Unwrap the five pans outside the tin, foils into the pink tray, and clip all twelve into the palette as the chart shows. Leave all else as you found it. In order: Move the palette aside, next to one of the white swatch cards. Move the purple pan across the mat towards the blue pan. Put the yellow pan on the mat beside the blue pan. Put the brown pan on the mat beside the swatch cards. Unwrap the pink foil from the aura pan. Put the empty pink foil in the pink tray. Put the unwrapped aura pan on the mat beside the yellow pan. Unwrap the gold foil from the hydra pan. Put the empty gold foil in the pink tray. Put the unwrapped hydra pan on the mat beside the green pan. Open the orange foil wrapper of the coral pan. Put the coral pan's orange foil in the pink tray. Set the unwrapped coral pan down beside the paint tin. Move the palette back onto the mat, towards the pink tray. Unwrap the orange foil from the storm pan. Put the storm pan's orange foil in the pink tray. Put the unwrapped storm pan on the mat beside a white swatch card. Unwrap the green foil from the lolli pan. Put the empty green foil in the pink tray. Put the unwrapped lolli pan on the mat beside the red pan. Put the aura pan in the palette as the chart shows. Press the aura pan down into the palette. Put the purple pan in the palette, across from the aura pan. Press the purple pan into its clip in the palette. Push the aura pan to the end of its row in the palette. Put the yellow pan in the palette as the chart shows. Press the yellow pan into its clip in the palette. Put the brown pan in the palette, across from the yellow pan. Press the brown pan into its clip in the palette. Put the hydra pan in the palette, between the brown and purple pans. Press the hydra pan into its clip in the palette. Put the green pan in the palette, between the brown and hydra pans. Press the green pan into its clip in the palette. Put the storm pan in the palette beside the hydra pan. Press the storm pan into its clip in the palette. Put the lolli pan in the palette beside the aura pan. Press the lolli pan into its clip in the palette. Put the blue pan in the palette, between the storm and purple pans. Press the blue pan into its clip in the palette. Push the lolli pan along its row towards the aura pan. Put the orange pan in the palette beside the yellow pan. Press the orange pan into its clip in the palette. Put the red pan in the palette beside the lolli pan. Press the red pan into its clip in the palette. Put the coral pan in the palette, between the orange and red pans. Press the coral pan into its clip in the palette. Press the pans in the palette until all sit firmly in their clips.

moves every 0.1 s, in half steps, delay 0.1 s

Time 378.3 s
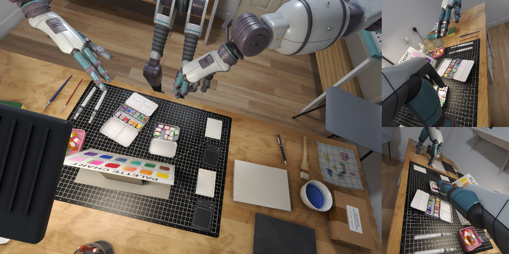C561 R433628365510599492575487435035t582622594i537670628m506686629e344600476 L521627355499600500592501538053t522493653i521392654m509445593e655553395

Rt486473515i488428530m499403520
Rt475456512i493406519m502377474
Rt461447498i498425504m503410445
Rt467458492m503464451
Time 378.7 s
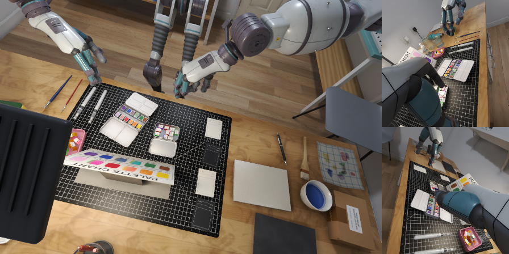C561 R433628365509599492575487435000t565598610i525602659m505590647e344599476 L521627355499600500592501538053t522493653i521392654m509445593e655553395

Rt480477492
Rt489493494i500498499m500498492
Rt495498496i500498499
R509508495i500498499
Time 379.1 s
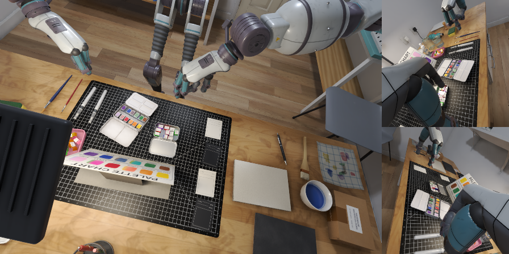C561 R433628365510599492575487435000t533557602i525563655m508554597e344599476 L521627355499600500592501538053t522493653i521392654m509445593e655553395

R523518487499502498500t498498498i501496499
R541530480i501495499
R555538472498502496500t499500499i500497499
R565544469496502497500i499500500
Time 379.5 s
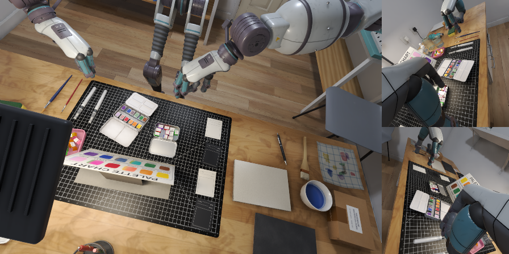C561 R438631363510599491574486434000t530555600i526559653m508554593e347604473 L521627355499600500592501538053t522493653i521392654m509445593e654553395

R568546467495504496500
R568548467495504496500i500501500
R568550467495504496500
R562550468496504497500
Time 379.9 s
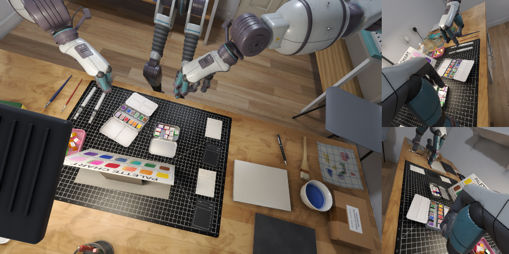C561 R451641356513599489572483433000t530554600i526560654m508554593e357617465 L521627355499600500592501538053t522493653i521392654m509445593e654553395

R552552474
R536548482
R524538489497500499500
R513522495
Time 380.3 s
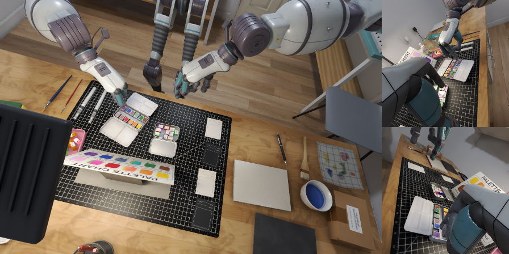C561 R462651350514598488571482432000t530554600i526559653m508554593e366627460 L521627355499600500592501538053t522493653i521392654m509445593e654553395

hold
hold
R501504497
R503510494
